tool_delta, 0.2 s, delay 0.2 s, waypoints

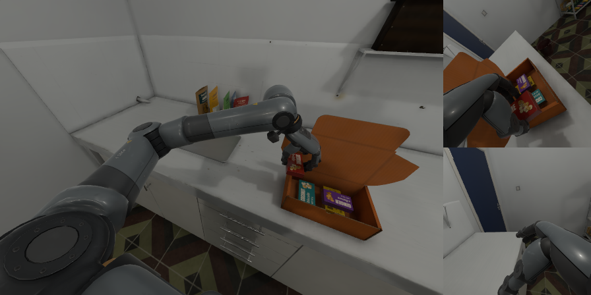R 520 160 -82, 43 66 62, 86 -9 -50, 96, tips 17 -13 122, 29 106 123, 6 107 125, -18 107 121. L 241 345 334, 2 99 11, -95 -1 31, 45, tips 17 -14 124, 26 -76 125, 6 -76 125, -14 -42 56. Base. Head 24 40. Camera 511, 0 64 77, 100 0 0

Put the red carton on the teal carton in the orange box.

R499501500500500500500 L503427549502500513486t501489499i499506499m500506499r500500500 B500500500 E495501
